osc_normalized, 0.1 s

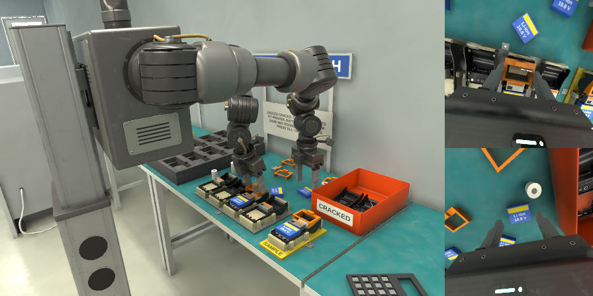R 583 -58 51, 0 0 -100, -4 -100 0, 68. L 405 -6 68, 27 3 -96, 11 -99 0, 61. Base. Camera -121 -793 553, 44 83 -34, 87 -49 -8

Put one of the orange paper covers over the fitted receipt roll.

[0.000, 0.000, 0.000, 0.000, 0.000, 0.000, -0.24, -0.003, -0.001, -0.014, 0.000, 0.000, 0.000, 0.08, 0.000, 0.000, 0.000]
